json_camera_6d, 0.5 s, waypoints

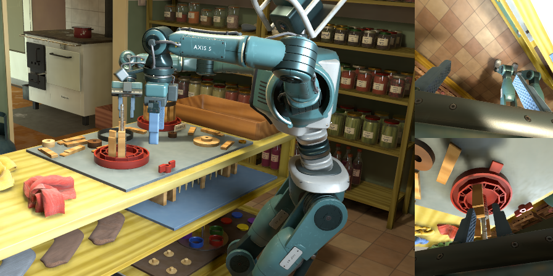R -297 -85 1889, 0 99 -16, 98 3 20, 29. L -118 -16 1204, -6 95 29, 2 -29 96, 110. Base. Camera 1446, 6 -95 -29
{"right": {"position": [-0.297, -0.085, 1.889], "rotation": [-0.200, 0.156, 0.967, 0.980, 0.029, 0.198], "gripper": 0.029}, "left": {"position": [-0.118, -0.016, 1.204], "rotation": [-0.998, -0.060, 0.004, 0.021, -0.294, 0.956], "gripper": 0.110}, "base": [0.000, 0.000, 0.000]}

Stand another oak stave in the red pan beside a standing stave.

{"right": {"position": [-0.163, -0.107, 1.999], "rotation": [-0.466, -0.116, 0.877, 0.877, 0.067, 0.475], "gripper": 0.040}, "left": {"position": [-0.118, -0.016, 1.204], "rotation": [-0.998, -0.061, 0.003, 0.021, -0.293, 0.956], "gripper": 0.110}, "base": [0.000, 0.000, 0.000]}
